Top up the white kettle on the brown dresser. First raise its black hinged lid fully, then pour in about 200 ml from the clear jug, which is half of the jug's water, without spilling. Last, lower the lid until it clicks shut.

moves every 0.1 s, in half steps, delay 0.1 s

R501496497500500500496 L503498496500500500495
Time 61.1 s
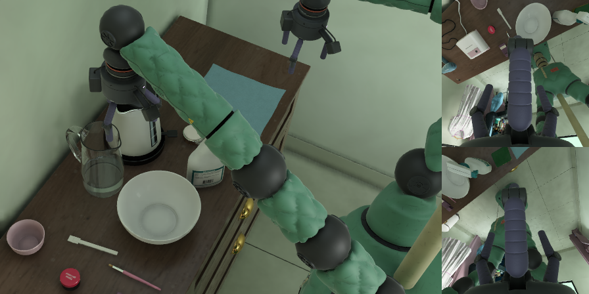C551 R577768537500600500542500591102e658705504 L480750464500600500542500591102e545733425

R495500498501498502500 L504504503503500501500
R483504498504496503491 L502510512505502502485
R462512501505494504500 L501524534510504506500
R435520502508490507492 L497542557517506509473
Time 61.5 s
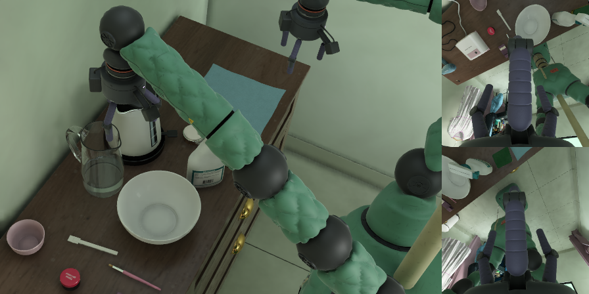C551 R575769537499600501540499592093e657705504 L480751466499600502542498591093e546731423

R408532508510484510500 L494560584524508514500
R389540510514480513493 L491574603529510516486
R377544509516478516500 L491580615535512517500
R370544509519478517492 L489584620536514519483
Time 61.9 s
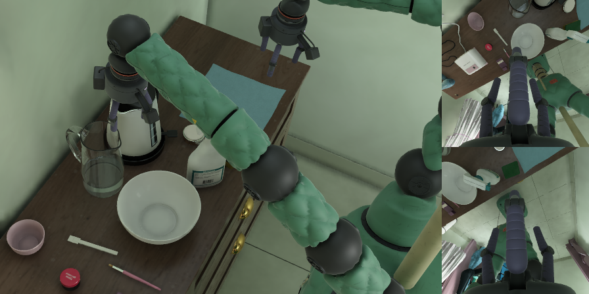C551 R559775539493600507532496595081e646706507 L478762481492599515547490587064e550727419

R367546508519478517500 L489584620539514520500
R365544509519478517493 L489584620539514520483
R365544509517478518500 L488584621538512518500
R366546511517478518493 L489582623538512518483
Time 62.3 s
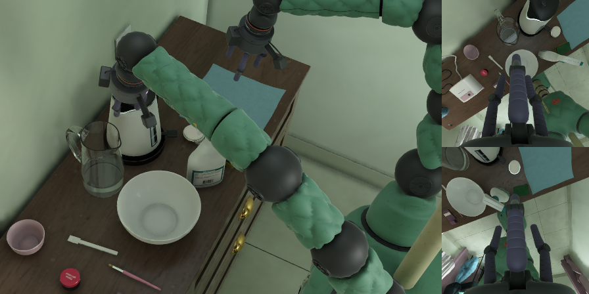C551 R535783541482597515520488597066e632709510 L476777502484591537556478580037e550727420

R367546508517476518500 L489584623536512519500
R367546508517476518492 L489584623537512521484
R367544508519476517500 L490586618536512519500
R365544509519478517493 L489590612533512518490
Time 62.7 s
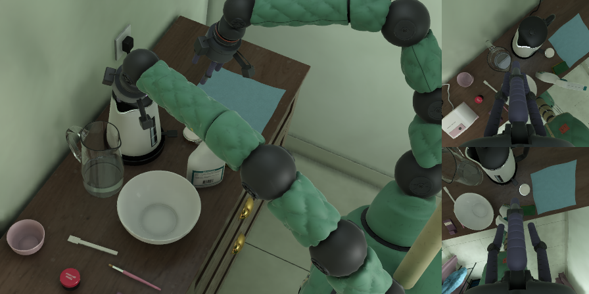C551 R514791543472594521509481598053e617715511 L474791522479581554564469571014e549733425

R366544511519478517500 L487602596527510515500
R366546511517478518491 L487612579520506512497
R374552513516480516500 L486618561513504507500
R385562516513482515492 L489616545509502504495
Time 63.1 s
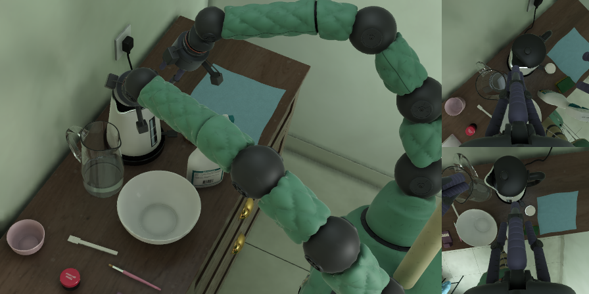C551 R494799545462589525499473596039e603723512 L472809535477574563568466565002e545743432

R403572520511486512500 L491600533504500503500
R421578523507492508497 L496576521
R444572522 L498546513
R463556516502498503500
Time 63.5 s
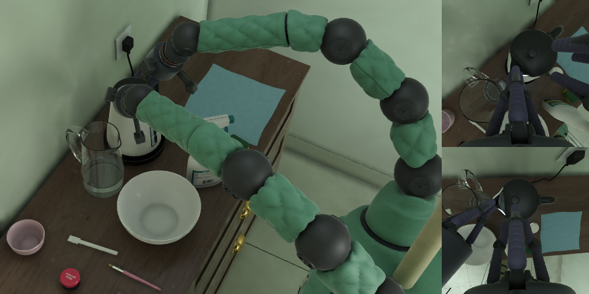C551 R482810548458587526496470595032e591734514 L471820538476573564568466565002e542752436

R480536509 L502508499
R491518505
hold
hold
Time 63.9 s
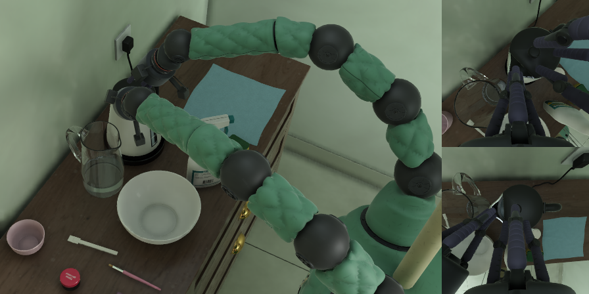C551 R479815549457587526496469595032e588737514 L471822538476573564568466565002e542753436

hold
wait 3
R503492496 L503494496
L503492496
R504490495 L504492495
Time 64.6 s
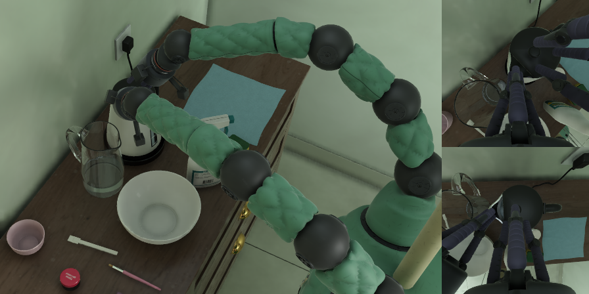C551 R479815549457586526496469595032e588737514 L471821538476573564568466565002e542753436

hold
R503494496
hold
R501498497
hold
R501500497 L501498497
